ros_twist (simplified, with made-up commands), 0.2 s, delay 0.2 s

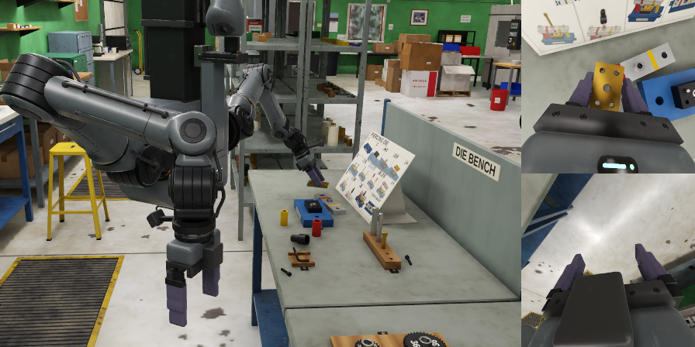R 353 -498 262, 0 0 -100, 0 -100 0, 94. L 154 806 79, 57 8 -82, 14 -99 0, 52. Base. Camera 764 -1159 730, -39 87 -29, 91 42 3

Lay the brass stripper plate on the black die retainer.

right_twist: {linear: {x: 0.000, y: 0.000, z: 0.000}, angular: {x: 0.00, y: 0.00, z: 0.00}}
right_gripper: {position: 0.094}
left_twist: {linear: {x: 0.030, y: -0.128, z: 0.019}, angular: {x: 0.01, y: 0.00, z: -0.69}}
left_gripper: {position: 0.042}
cmd_vel: {linear: {x: 0.000, y: 0.000}, angular: {z: 0.00}}
